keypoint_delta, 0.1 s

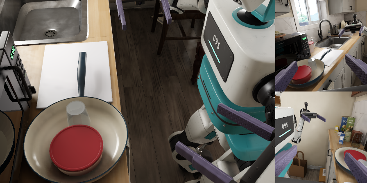R 33 495 735, 16 20 -97, -99 7 -15, 128. L 140 476 328, -69 15 71, 72 -1 70, 128. Camera 1641, 1 74 67, 100 -1 0

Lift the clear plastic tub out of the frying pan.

R490496479447511485520511515 L500500500
